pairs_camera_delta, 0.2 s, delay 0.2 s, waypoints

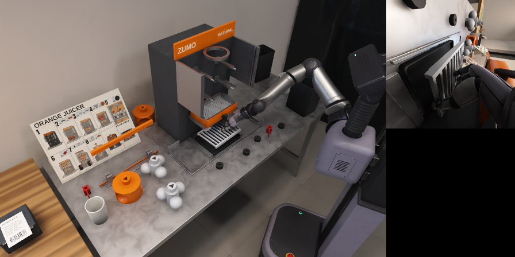R 176 -12 1469, -43 23 87, -73 48 -48, 49, tips 14 -1 104, 12 83 105, 5 38 53, -8 36 47. Base. Camera 1775, 0 -74 -68

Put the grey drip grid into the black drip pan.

position x=+1 y=+5 z=+8 rotation rx=-0.1 ry=+0.0 rz=+0.1 grip=-14 thumb thumb_x=+2 thumb_y=+26 thumb_z=-1 index index_x=+0 index_y=-24 index_z=+2 middle middle_x=+0 middle_y=+0 middle_z=+0 ring ring_x=+0 ring_y=-1 ring_z=+1 | base forward=+0 left=-1 turn_left=+0.0
